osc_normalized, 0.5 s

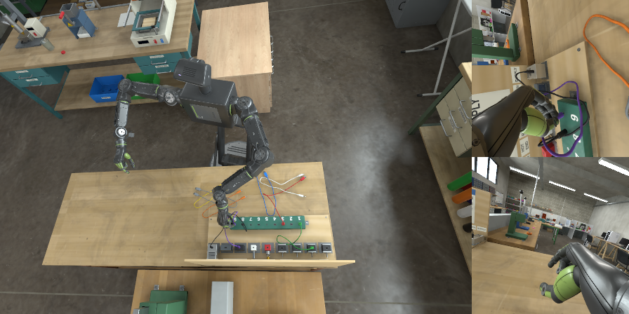R 494 -381 223, 41 45 -79, 89 0 46, 21, tips 15 22 124, 15 72 125, 6 43 74, -10 40 66, -21 39 59. L 612 277 84, 6 63 -77, -88 40 25, 0, tips 17 -38 124, 23 -50 124, 5 -50 126, -10 -43 56, -22 -42 51. Base. Camera 818 578 1492, -38 -26 -89, -29 95 -15

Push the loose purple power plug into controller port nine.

[-0.003, -0.003, -0.001, 0.000, 0.000, 0.000, 0.56, 0.000, 0.000, 0.000, 0.000, 0.000, 0.000, 0.000, 0.000, 0.000, 0.000, 0.000, 0.000, 0.000, 0.000, 0.000, -0.009, 0.007, -0.110, 0.000, 0.000, 0.000, 1.00, 0.000, 0.000, 0.000, 0.000, 0.000, 0.000, 0.000, 0.000, 0.000, 0.000, 0.000, 0.000, 0.000, 0.000, 0.000, 0.000, 0.000, 0.000]
